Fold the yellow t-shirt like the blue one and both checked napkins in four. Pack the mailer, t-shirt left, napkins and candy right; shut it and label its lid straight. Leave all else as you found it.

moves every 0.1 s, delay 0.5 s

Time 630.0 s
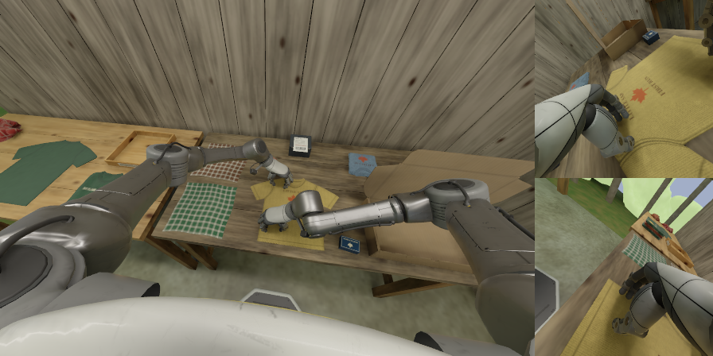C552 R505676320500600500401500515046t514520634i525582635m506582635r489583631e608590299 L513676376500600500401500515041t514477633i525420635m507418635r489417631e429592331 E509552

hold
L500499499
hold
R500500499 L500500499
R500501499 L500501499
R499501499 L500502498
R499501499 L500502498
R500502499 L500502499
R500502499 L500502499
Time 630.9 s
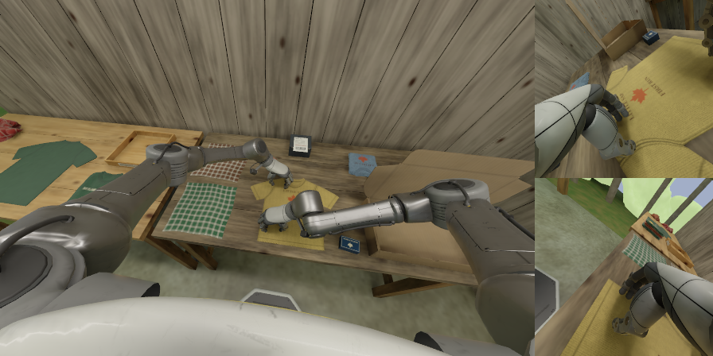C552 R505676320500600500401500515046t514520634i525582635m506582635r489583631e608590299 L513675376500600500401500515046t514480634i525418635m506418636r489417631e429591331 E509552

R500502499 L499502499
R500502499 L499502499
R500502499 L500502498
R500502499 L500502498
R500502498 L500502499
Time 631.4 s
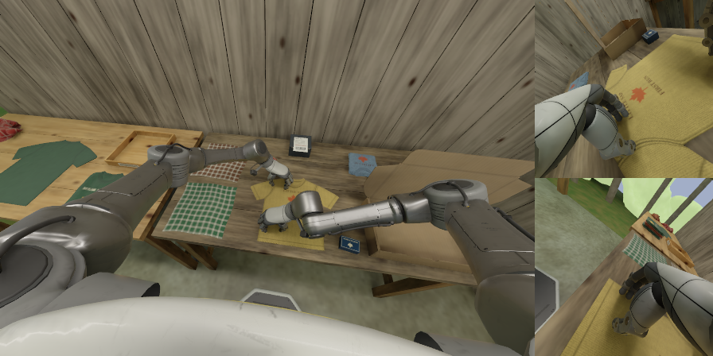C552 R505677320500600500401500515046t514520634i525582635m506582635r489583631e608591299 L513677376500600500401500515046t514480634i525418635m506418636r489417631e430592331 E509552

R500502498 L500502499
R499502499 L500502498
L500502498
R500501499 L499502499
R500502499 L499502499
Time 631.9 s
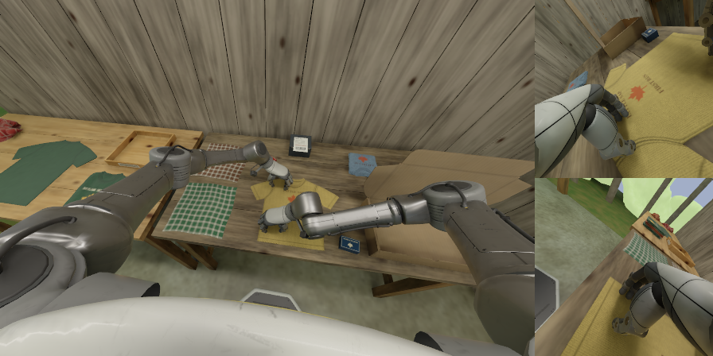C552 R505678320500600500401500515046t514520634i525582635m506582635r489583631e607592298 L513679376500600500401500515046t514480634i525418635m506418636r489417631e431594330 E509552

R500502499
Li500499500
Lm501499500
hold
Rt500500501
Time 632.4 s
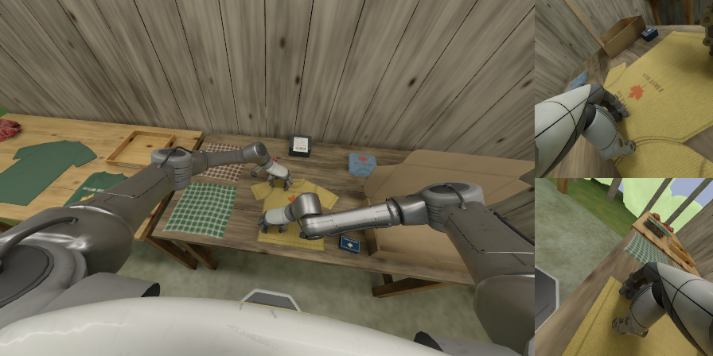C552 R505679320500600500401500515046t514520634i525582635m506582635r489583631e607593298 L513680376500600500401500515046t513481634i525419635m506418635r489417631e431595330 E509552

Rr500497500 Lt500499500r500503500
Rt501510499i499495500m500498500r500494500 Lt501490499i500504500m500502500r500506500
R501502499t502520496i499489498m500494499r500494500 Lt501481497i499509499m499505499
Rt502522495i499487498m500493499r500496500 Lt502477495i499513498m499507499r500504500
Rt501514496i500490498m500493499r500496500 Lt501481495i499513498m500508499r500504500
R500501499t499502500i500496500m500496500r500495500 Lt499494499i500507499r500505500
R500502499t498495502i500500501r500495500 L499501499t498503502i500502501r500506500
Rt498494502i500502501m500499501r500495500 Lt498507503i501499501m500501501r500505500
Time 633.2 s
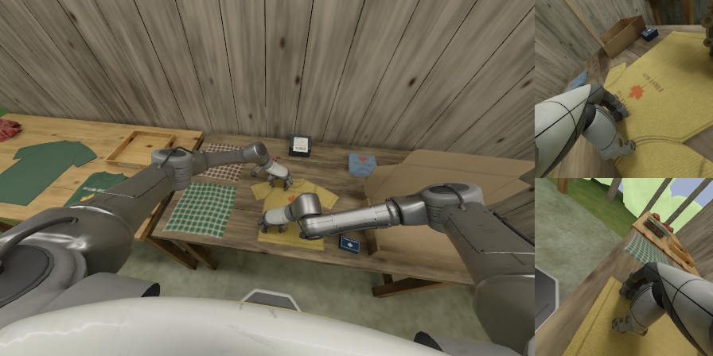C552 R504680320500600500401500515044t514521634i525581635m506581635r489580631e607593298 L513680376500600500401500515043t514478634i525419635m507418635r489420631e432595330 E509552

Rt498495502 L499502499t498507502m500501501r500504500
Rt499495501i501503501r500497500 Lt498505502i501498501r500503500
Rt499496501 Lt499504501r500503500
R501503499t499496501m500500501 Lt499504501i500497501m500500501
Rt499496501i500503501m500501501r500501500 Lt499505501i500496501r499500500
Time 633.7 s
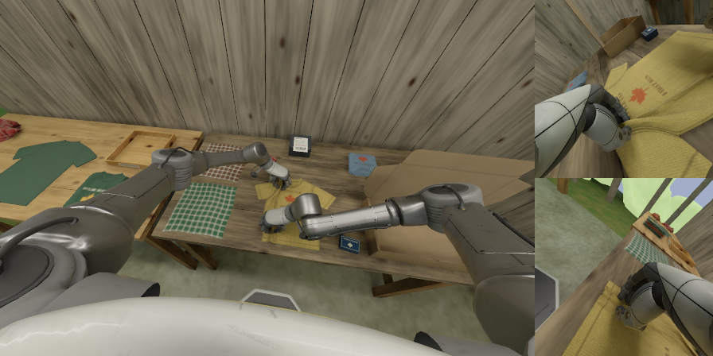C552 R504680320500600500401500515015t517539631i524568633m506572634r489572631e607593298 L513680376500600500401500515011t518458630i524433633m507428633r489428631e432595330 E509552

Rt499494501i500505501m500503501r500504500 L498502498t499507501i500494501m500497501r500495500
Rt498492501i500507501m500505501r500508500 Lt498510501i501491501m500495501r500490500
R501502499t498491501i500507501r500508500 Lt498509501i501492501m500494501r500490500
Rt498492501i501507501m501505501 Lt499508501i501492501m500494501r500494500
Rt499493501i501506501m501504501 Lt499507501i500494501m500495501
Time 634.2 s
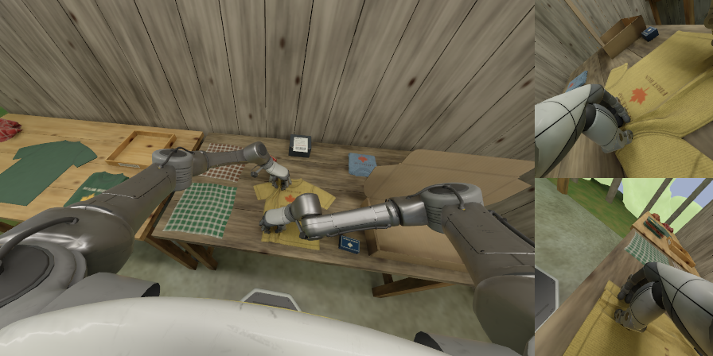C552 R504680320500600500401500515020t516534632i525569634m506572634r489568631e607593298 L513680376500600500401500515016t516464633i524433634m507429634r489434631e432595330 E509552

Rt499494501i501505501m500504501 Lt499506501i500494501m500496501
Rt499495501i500504501 L499502499t499505501
Rt500500501i500501500m500501500r500498500 Lt500500501i500498500m500499500r500502500
Rt501509499i500496500m500498500r500495500 Lt501491499i500504500m500502500r500505500
R501502500t501518496i499491498m500495499 Lt501483496i499508499m500505499
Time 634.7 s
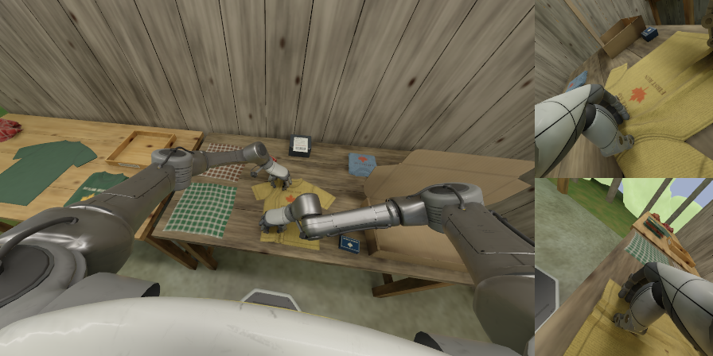C552 R504680320500600500401500515031t515527633i524574635m506575635r489577631e607593298 L513680376500600500401500515031t515473633i525426635m507425635r489423631e432595330 E509552

Rt502523493i499488497m500493498 Lt502478494i499511498m500506499r500503500
Rt501520493i499488497m500493498r500497500 Lt501481494i499512497m500507498r500503500
R500501499t500508498i500494499m500496500r500497500 Lt500492498i500507499r500504500
R500501498t498497502i500500501m500499501r500497500 L499501499t498502501i500501500m500502500r500504500
Rt497493503i500502501m500500501r500496500 L499501499t498506503i500499501m500500501r500503500
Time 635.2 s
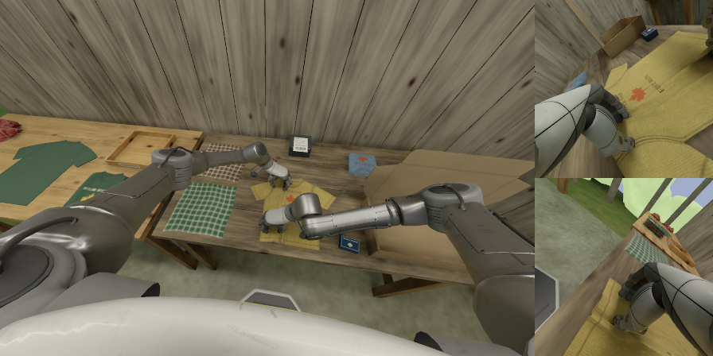C552 R504680320500600500401500515035t514525634i525576635m507577635r489575631e607593299 L513680376500600500401500515035t514475634i525423635m507423635r489425631e432595330 E509552

R500502499t498493503m500500501 L499502499t498507503i501498501r500503500
Rt498493503i501503502r500497500 Lt498506502i501497501m500500501
Rt498493503i501504502m500501502 Lt499505502r500502500
Lt499505501i500497501m500499501
Lt499505501m500499501
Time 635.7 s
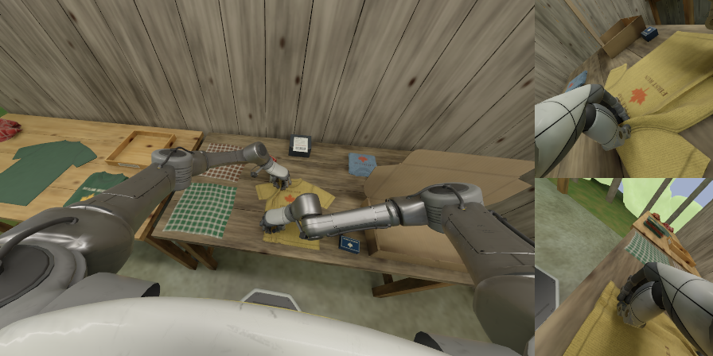C552 R505680320500600500401500515003t518547629i524564633m506568633r489569631e607593298 L513680376500600500401500515005t518454630i524435633m506431633r489431631e432595330 E509552

Rt498492502i500505501m500503501r500503500 Lt499507501i500496501m500498501r500497500
R501503499t498490502i500506501m500504501r500506500 Lt498508502i501495502m500497502r500494500
Rt498489502i500506501m500505501r500507500 Lt499508502i501494502r500493500
R501502499t498489502i501506501 Lt499508502m500496502r500496500
Rt498489502m500504501 Lt499507501i500494501
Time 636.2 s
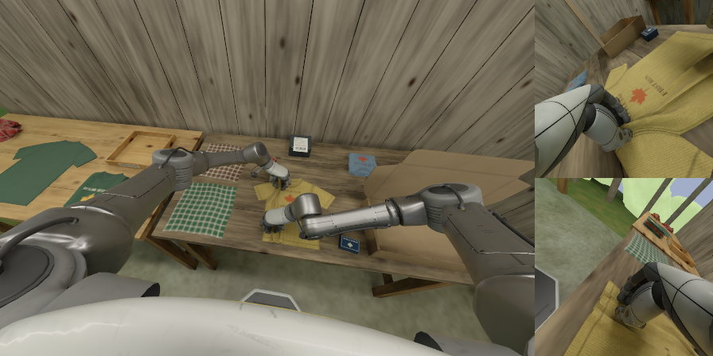C552 R504680320500600500401500515010t517540632i524565634m506567634r489565631e607593299 L513680376500600500401500515012t517461632i524434634m506431634r489435631e432595330 E509552

Rt499492501i501503501m500502501r500499500 Lt499505501i500496501m500498501r500501500
Rt499497501i500502501 L498503499
Rt500506499i500498500m500499500r500495500 Li501498501
Rt501514497i499495499m500497499 L499502499i501498501
Rt502518495i499492498m500496499
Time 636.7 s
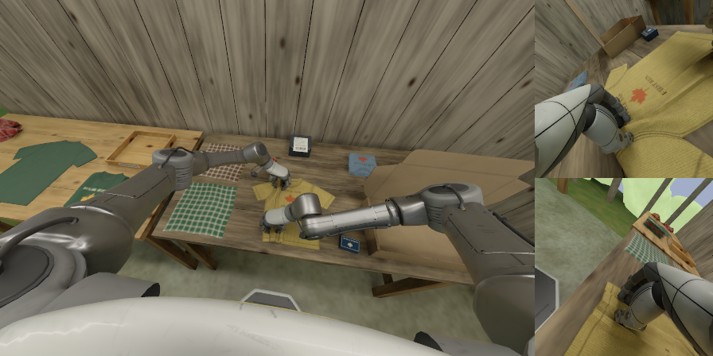C552 R504680320500600500401500515022t516533634i525570635m506571635r489573631e607593299 L513680376500600500401500515021t516468634i525431635m506430635r489428631e432595330 E509552

Rt501511497r500498500 L499503498
R501501499t500509497i500494498m500496499r500498500 Lt500499500i500499500m500500501r500503500
R501501499t499504499i500497499r500498500 Lt501490498i499505499m500503499r500506500
Rt499500500i500499500m500499500r500498500 Lt502481494i499510497m500505498
R500502499t498497502i500500501r500498500 Lt502477492i499513496m500507497r500504500
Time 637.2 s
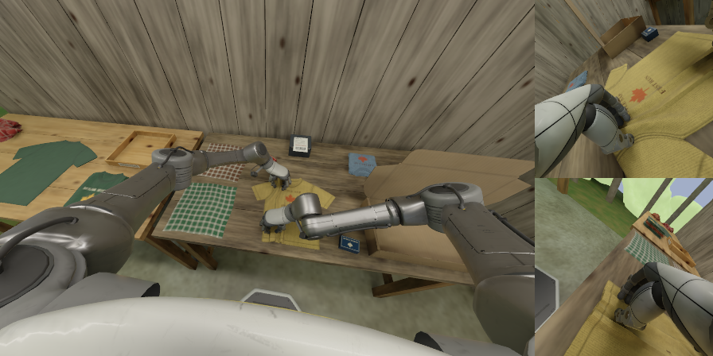C552 R504680320500600500401500515013t517539632i524568635m506569634r489568631e607593299 L513680376500600500401500515024t515470634i525430635m506429635r489429631e432595330 E509552

Rt498495502i500502501m500501501 Lt501487496i499508498m500504499
Rt498495502r500499500 Lt499496499i499504499r500502500
Rt499495501r500498500 Lt499498500i500502500
Rt499495501i501503501m500501501 L499502500t499501501i500501500m500501501r500502500
Rt499495502 Lt499503502i500500501m500500501
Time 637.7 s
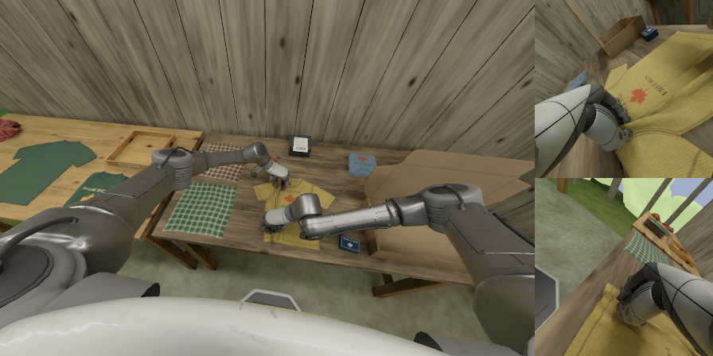C552 R505680320500600500401500515002t518547630i524564633m506565633r489565631e607593298 L513680376500600500401500515005t518457631i524437633m506433634r489434631e432595330 E509552

Ri501504502 L498503499t499504502i500499501r500502500
Rt499500501i500501501 L498503499t499503501r500501500
L498502499t499505501i501497501m500498501r500498500
R500502500t500503499i500498500m500499500 Lt499506501m500499501r500496500
Rt500505498m500498500r499499500 Lt499505501
Rt500511496i499494498m500496499 L499503499i500497501m500498501r499500500
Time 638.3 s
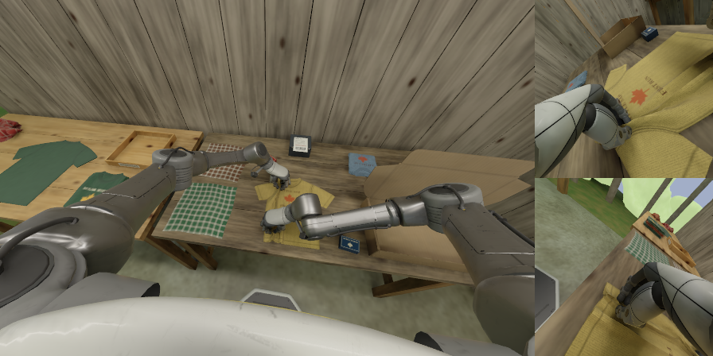C552 R504680320500600500401500515007t517542633i525564634m506565634r489562631e607593298 L513680376500600500401500515004t517457632i524438634m506436634r489438631e432595330 E509552

R501502499t501513495i499493497m500496499r500499500 Lt500493499i500502500m500501500r500504500
Rt500511496 L499502499t501483494i499507497m500504498
Rt500510496i499494498 Lt503474489i498513495m500507497
R501502499t501518492i498489496m500495498 Lt503473487i498515494m500508497r500502500
Rt502520490i498487495m500494498r500499500 Lt503472486i498516494r500501500
Rt503527486i498483493m500492497 Lt503470484i497518492m499508497r500501500
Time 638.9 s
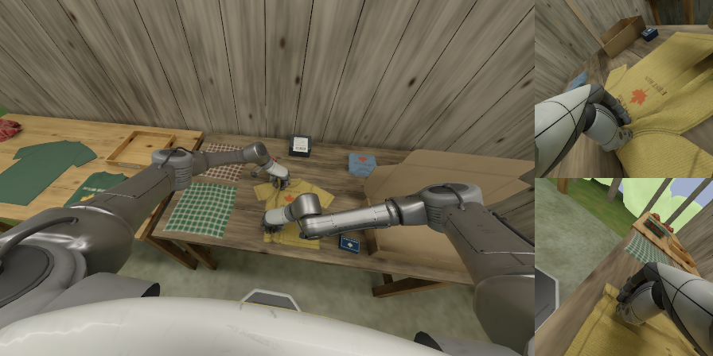C552 R504680320500600500401500515001t518546631i524562634m506563634r488562631e607593299 L513680376500600500401500515009t517461633i524437634m506435634r489435631e432595330 E509552

Rt503528484i498482492m499492496 L499502499t504469483i497519492m499509496r500501500
Rt503529484i497481492m499491496 Lt504469483i498520492r500502500
Rt503529484r500499500 Lt504469483
Rt503529484 Lt504468482m500509496
R500503500t503529484i498480492 Lt504468483m499510496r500501500
R500503500t503529484m500492497 Lt504468483m499511496r500501500
Rt503529484i498479492 Lt504468483
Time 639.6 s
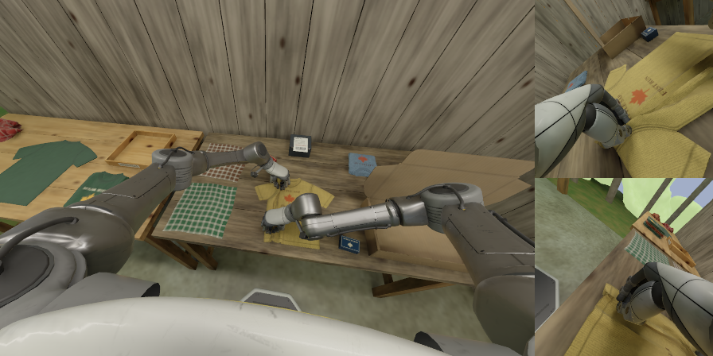C552 R505680320500600500401500515000t518548631i525563634m506562634r489560631e607593298 L513680376500600500401500515000t518455632i523438634m506439633r489440631e432595330 E509552

R501502499t503529483m500491496r500499500 Lt504467482i492519491r500501500
Rt503530483 Lt504467482m500511495r500501500
Rt503530483i499478491r500499500 Lt504467482i496522490
Rt503530483 L499503500t504468482
Rt503530483r500499500 Lt504468482
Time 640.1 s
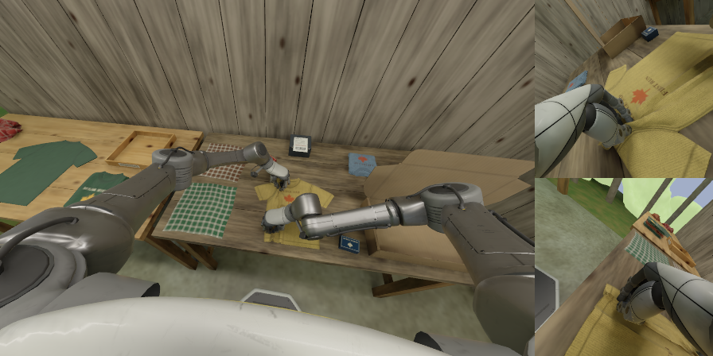C552 R504680320500600500401500515000t518548631i523563634m506560634r489559631e607593299 L513680376500600500401500515000t518454632i529440634m506439634r489442631e432595330 E509552

Rt503530483m500491496 Lt504468483
Rt503530483 Lt504468483r500501500
R500503499t503530483 Lt504468483
Rt503530483 Lt504468482m499510495
Rt504530483 Lt504468482
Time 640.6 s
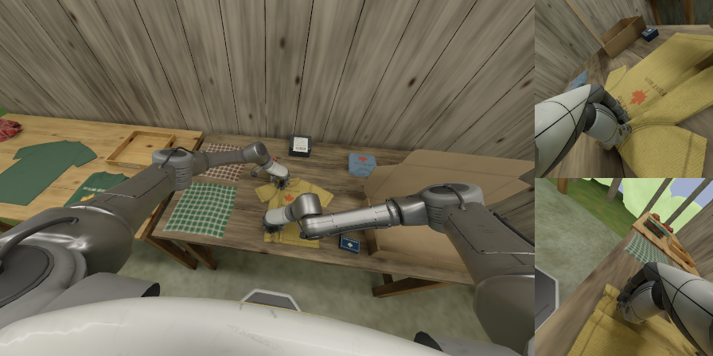C552 R505680320500600500401500515000t518548631i524563635m506560634r489558631e607593298 L513680376501600500401500515000t518453632i524438635m507441634r489443631e432595330 E509552

Rt504530483 Lt504468482
Rt504530483 Lt504468482
R501502499t504530483 Lt504468482
R500499499t504530483 L498500498t504468482
R500495499t504530483 L498496498t504468482
R500491499t504530483 L499491498t504468482
R499487498t503530483 L499487498t504468482
R499485498t503530483i497478490r500499500 L499485498t504468482
R499485499t503530483 L499484499t504468482
R499484499t503530483i500477490 L499483500t504468482
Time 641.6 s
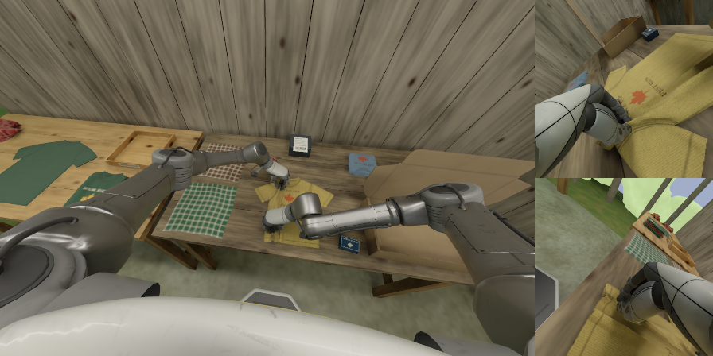C552 R505680320500600500401500515000t518549631i524563635m507560634r489558631e607593298 L513680376500600500401500515000t518453632i525438635m506440634r489444631e431595330 E509552

R499483499t503530483 L499483499t504468482
R499482499t503530483 L499482499t504468482
R499482499t503530483 L499481499t504468482
R499481499t503529483 L499480499t504468482
R499481499t503529483 L499480499t504468482
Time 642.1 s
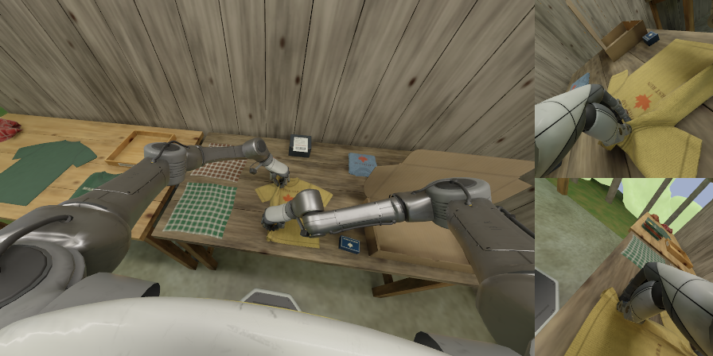C552 R504673320500600500401500515000t519549631i518564635m506559634r489557631e608589299 L512674376500600501401500515000t518453632i525438635m506440634r489444631e428590332 E509552

R500481499t503529483 L499480499t504468482
R500481499500499499500t503529483 L498480499t504468482
R499481499t503529483 L499481499t504468482
R498481498t503529483 L499481499t504468482
R499481499t503529483 L499482499t504468482
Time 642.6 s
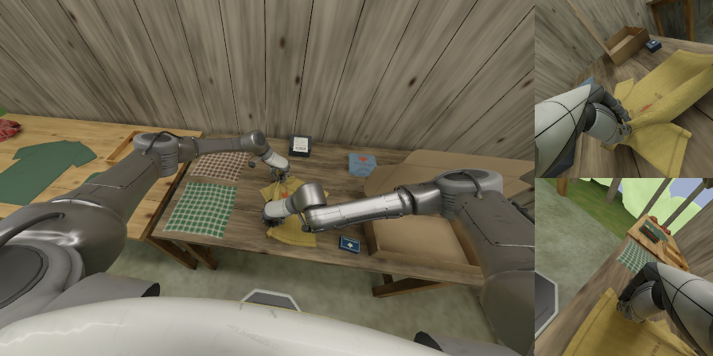C552 R504664320500600500401500515000t519550631i520564635m506559634r489557631e610583301 L512664376500600500401500515000t518452632i525438635m506440634r489444631e424584334 E509552

R500482499t503529483 L500482498t504468482
R500484499t503529483 L499483499t504468482
R499485498t503529483 L499484499t504468482
R499486499t503529483 L499486499t504468482
R499487499t503529483 L500487499t504468482
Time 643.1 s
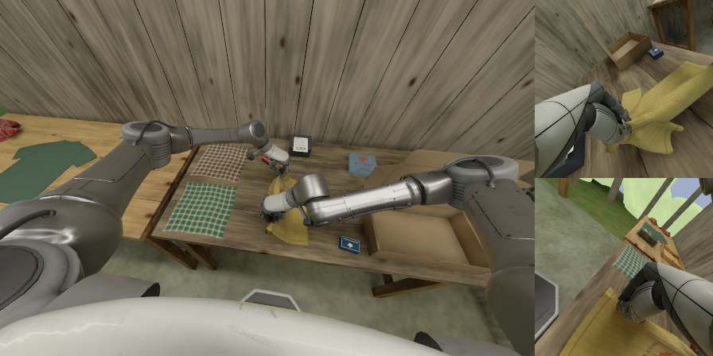C552 R504654320501600500401501514000t519550631i520564635m506559634r489557631e611576304 L511654376500600501401500515000t518452632i525438635m506440634r489444631e421577336 E509552

R500489498t503529483 L499488499499499500500t504468482
R500491499t503529483 L499490499t504468482
R500494499t503529483 L500494498t504468482
Rt503529483 Lt504468482
Rt503529483 L500499499t504468482
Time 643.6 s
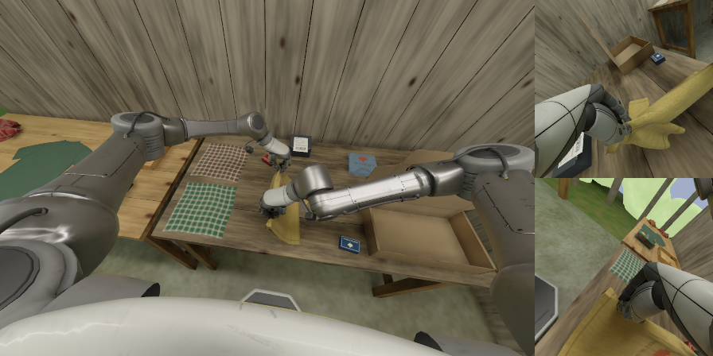C552 R503645320501600500401501514000t519550631i520564635m506559634r489557631e611570305 L511645376500600500401500515000t518452632i525438635m506440634r489444631e419571337 E509552

R500500499t503529483 Lt504468482
Rt503529483 Lt504468482
Rt503529483 Lt504468482
Rt503529483 Lt504468482
Rt503529483 Lt504468482
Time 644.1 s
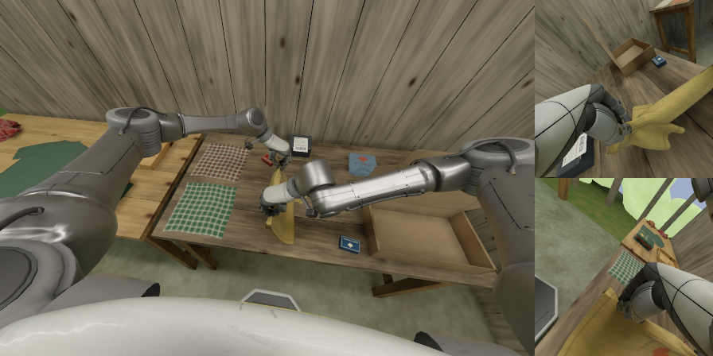C552 R503641320501600500401501514000t519550631i520564635m506559634r489557631e612567306 L511642376500600500401500514000t518452632i525438635m506440634r489444631e418569337 E509552

Rt503529483 Lt504468482
Rt503529483 Lt504468482
Rt503529483 Lt504468482
R498495499t503529483 L498495499t504468482
R495489499t503529483e495489506 L496489499t504468482
R493486499t503529483 L494485500t504468482
R493485499t503529483 L493484500t504468482
R494484500t503529483 L494484500t504468482
R494484500t503529483 L495484499t504468482
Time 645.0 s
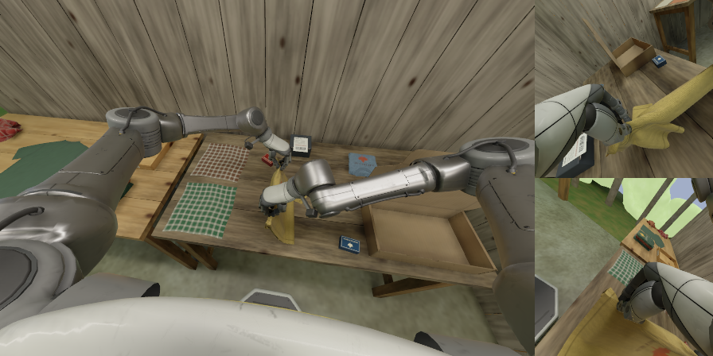C552 R503641320501600500401501514000t519550631i520564635m506559634r489557631e612567306 L511642376500600499401500514000t518452632i525438635m506440634r489444631e418569337 E509552

R494484500t503529483 L494483500t504468482
R494483500t503529483 L494483500t504468482
R495483499t503529483 L495483500t504468482
R495483499t503529483 L495483500500500501500t504468482
R496484499t503529483 L496483499t504468482
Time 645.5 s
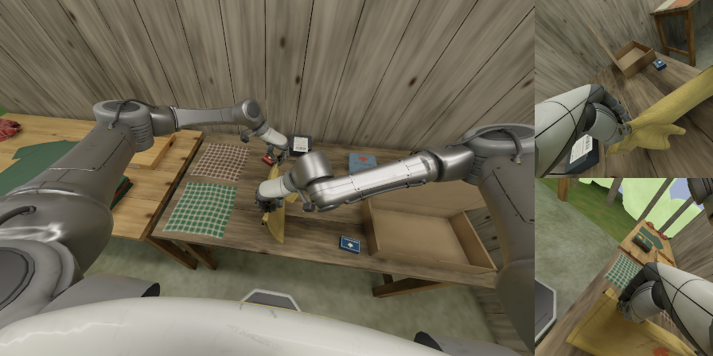C552 R500634320501600500401501514000t519550631i520564635m506559634r489557631e610561309 L508634376500600500401500514000t518452632i525438635m506440634r489444631e415564337 E509552

R496484499t503529483 L497483499501501500500t504468482
R496484499t503529483 L497484499t504468482
R497484499t503529483 L497484500500500500500t504468482
R497486499t503529483 L497485500t504468482
R498487499500500501500t503529483 L498486499t504468482
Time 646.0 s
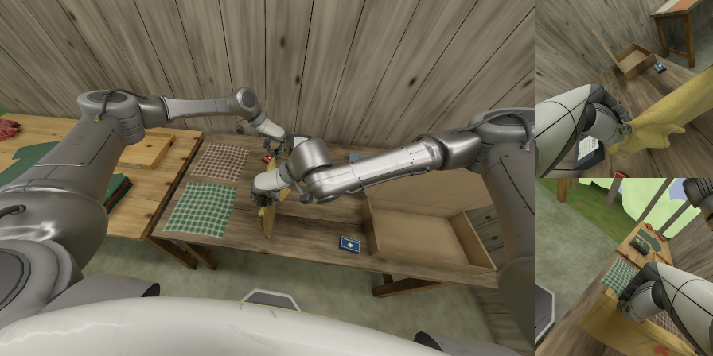C552 R497625321501600500401501514000t519550631i520564635m506559634r489557631e607555311 L505625377499600500401499514000t518452632i525438635m506440634r489444631e411559337 E509552

R498488499t503529483 L499487499t504468482
R499489499t503529483 L499488499t504468482
R499490498t503529483 L499490499t504468482
R500492498t503529483 L500492499t504468482
R500494499t503529483 L500494499t504468482
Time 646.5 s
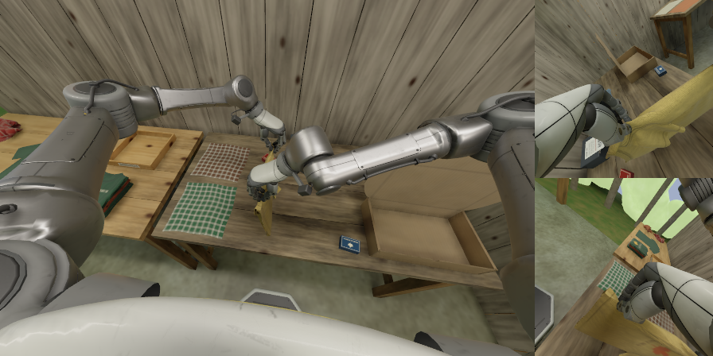C552 R495617321501600500401501514000t519550631i520564635m506559634r489557631e606548312 L503617377500600500401500514000t518452632i525438635m506440634r489444631e409554337 E509552

R500496499t503529483 L501496499t504468482
R501498499t503529483 L502498498t504468482
R503500498t503529483 L504499498t504468482
R506501497t503529483 L506500498t504468482
R509501497t503529483 L509501497t504468482
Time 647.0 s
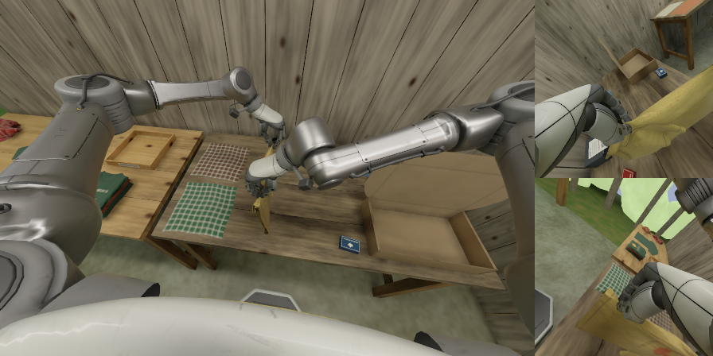C552 R495612321500600500401500514000t519550631i520564635m506559634r489557631e606544312 L503612377500600500401500514000t518452632i525438635m506440634r489444631e409551337 E509552

R511501497t503529483 L510502497t504468482
R512502497t503529483e510497494 L511502497t504468482
R512505497t503529483e509499494 L512503497t504468482
R513507497t503529483e511503493 L513506497t504468482
R514510496t503529483e513506492 L514510497t504468482
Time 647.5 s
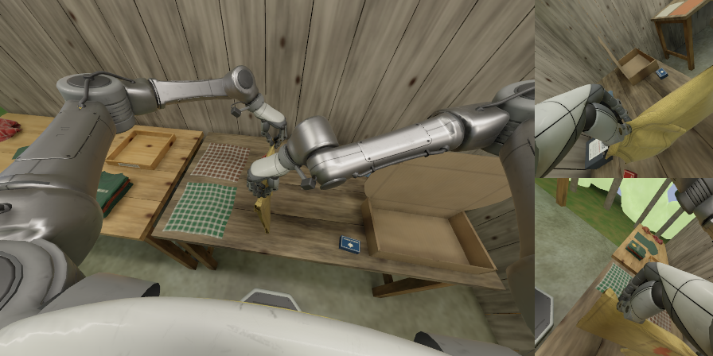C552 R496612321500600500401500514000t519550631i520564635m506559634r489557631e607543311 L504612377500600500401500514000t518452632i525438635m506440634r489444631e410551337 E509552

R516513496t503529483e514507491 L516512496t504468482
R517515496t503529483e514508491 L517514496t504468482
R517515496t503529483e512508491 L518515496t504468482
R517516496t503529483e511508491 L517516496t504468482
R516515496t503529483 L516515496t504468482
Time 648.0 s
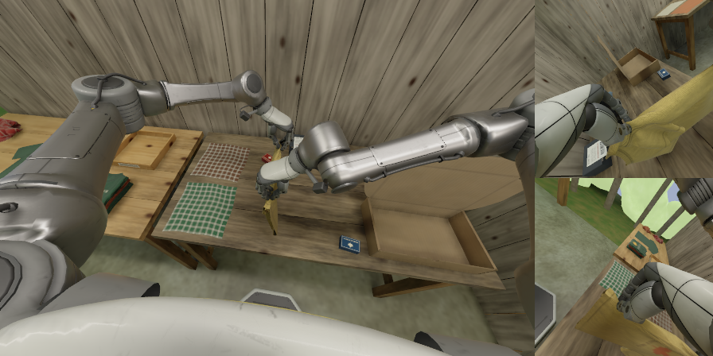C552 R503614320500600500401500514000t519550631i520564635m506559634r489557631e612543308 L511614376499600500401499514000t518452632i525438635m506440634r489444631e414552338 E509552

R515514497t503529483 L515513497t504468482
R514513497t503529483 L514512497t504468482
R514514497t503529483 L514513496t504468482
R514514497t503529483 L514513496t504468482
R514514496t503529483 L514514496t504468482
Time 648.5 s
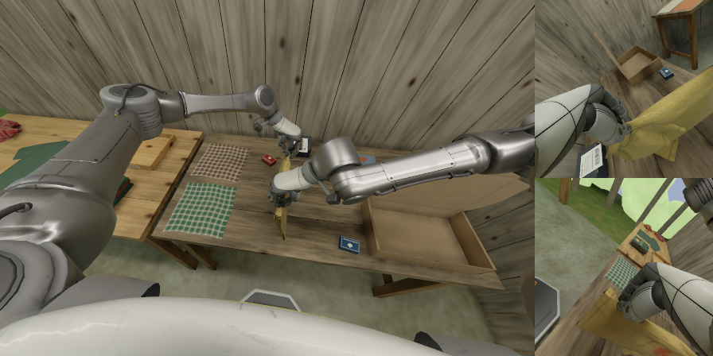C552 R512624319500600500401500514000t519550631i520564635m506559634r489557631e619549302 L520624375499600500401499514000t518452632i525438635m506440634r489444631e422557340 E509552

R514513496t503529483 L513513497t504468482
R512512497t503529483 L512512497t504468482
R512511497t503529483 L512511497t504468482
R512511497t503529483 L511510497t504468482
R511510497t503529483 L511509497t504468482
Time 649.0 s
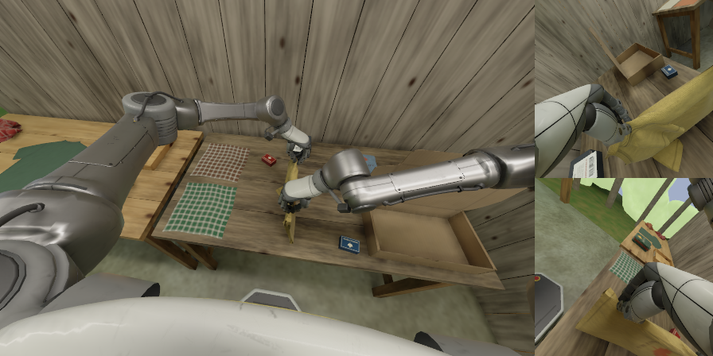C552 R520631318500600500401500514000t519550631i520564635m506559634r489557631e625553297 L528631374499600500401499514000t518452632i525438635m506440634r489444631e430562341 E509552

R510509497t503529483 L511508497t504468482
R509508497t503529483 L510507498t504468482
R508507497t503529483 L508506498t504468482
R508505498t503529483 L508505497t504468482
R508504498t503529483 L507505497t504468482
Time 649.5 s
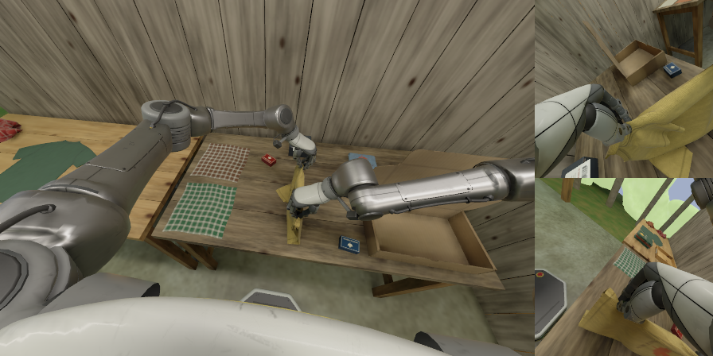C552 R527638316500600500401500514000t519550631i520564635m506559634r489557631e630555291 L535638373499600500401499514000t518452632i525438635m506440634r489444631e437567341 E509552

R507504498t503529483 L507504498t504468482
R506504498t503529483 L506504498t504468482
R505504498t503529483 L506503498t504468482
R505503497t503529483 L505503498t504468482
R505502497t503529483 L505502498t504468482
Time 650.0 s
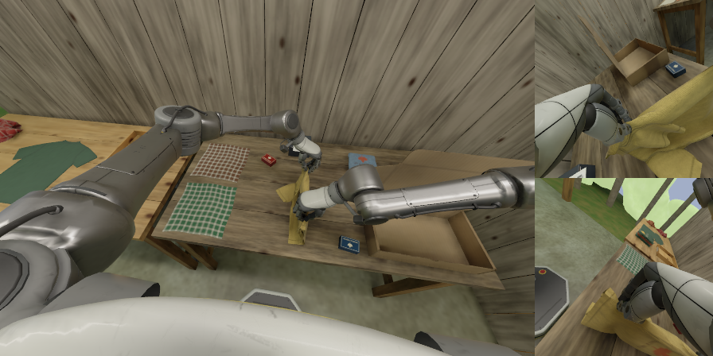C552 R532642316500600500401500514000t519550631i520564635m506559634r489557631e633556288 L540642372499600500401499514000t518452632i525438635m506440634r489444631e443570340 E509552

R505502498t503529483 L504501498t504468482
R504502498t503529483 L504501498t504468482
R503502498t503529483 L504501498t504468482
R503501498t503529483 L503501498t504468482
Rt503529483 L501500498t504468482
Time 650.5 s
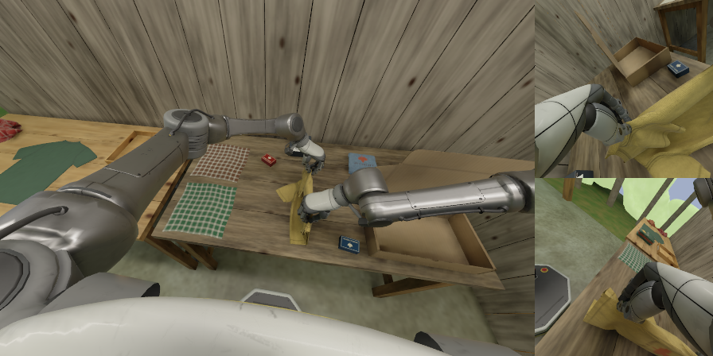C552 R536645315500600500401500514000t519550631i520564635m506559634r489557631e635556285 L544645371499600500401499514000t518452632i525438635m506440634r489444631e447572339 E509552

Rt503529483 Lt504468482
Rt503529483 Lt504468482
Rt503529483 Lt504468482
R499500499t503529483 Lt504468482
Rt503529483 Lt504468482
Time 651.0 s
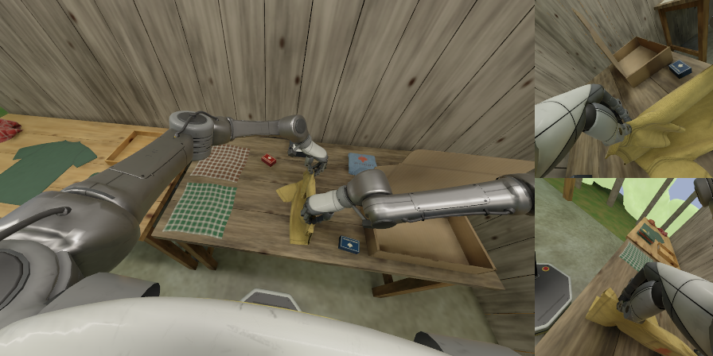C552 R539646315500600500401500514000t519550631i520564635m506559634r489557631e636555284 L547646371499600500401499514000t518452632i525438635m506440634r489444631e450573339 E509552

Rt503529483 Lt504468482
R498500499t503529483 Lt504468482
Rt503529483 L498499499t504468482
Rt503529483 Lt504468482
Rt503529483 Lt504468482
Rt503529483 Lt504468482
Rt503529483 Lt504468482
R497500499t503529483 L497499499t504468482
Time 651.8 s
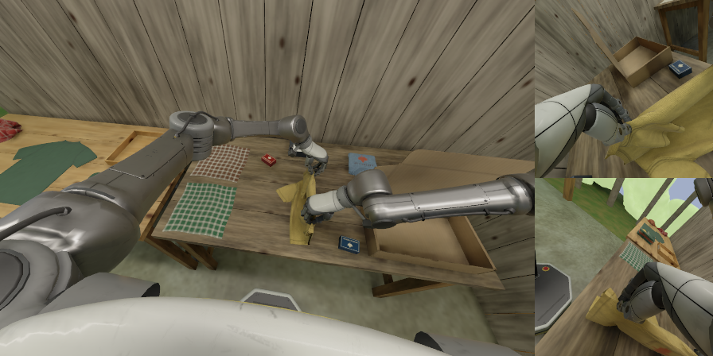C552 R539646315500600500401500514000t519550631i520564635m506559634r489557631e636556284 L547646371499600500401499514000t518452632i525438635m506440634r489444631e450573339 E509552

R495500499500501499500t503529483 L495500499500500499500t504468482
R493501499t503529483 L493501500500500498500t504468482
R492502500500500498500t503529483 L493502500500500498500t504468482
R492502500t503529483 L493502500500500498500t504468482
R493502500500500498500t503529483 L492502500500500498500t504468482
R492504499500500498500t503529483 L492503500500500498500t504468482
R491504499500500498500t503529483 L492503500500500498500t504468482
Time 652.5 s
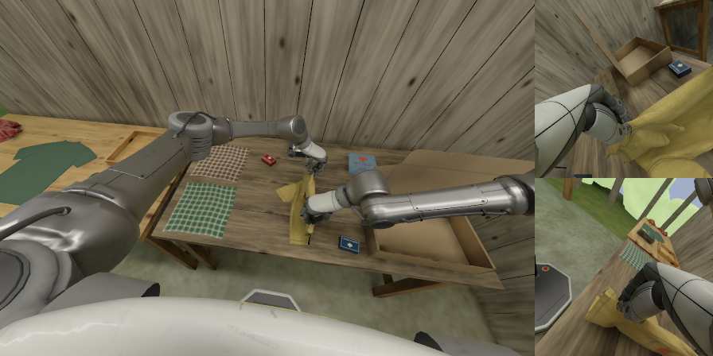C552 R538646315500600500401500515000t519550631i520564635m506559634r489557631e635557284 L546646371500600500401500514000t518452632i525438635m506440634r489444631e449573339 E509552

R491504500500500498500t503529483 L491504500499500498500t504468482
R490505500500500497500t503529483 L490505499499500498500t504468482
R490506500500500497500t503529483 L489506500500500497500t504468482
R489506500500500498500t503529483 L489505500500500497500t504468482
R489506500500500498500t503529483 L489506500500500497500t504468482
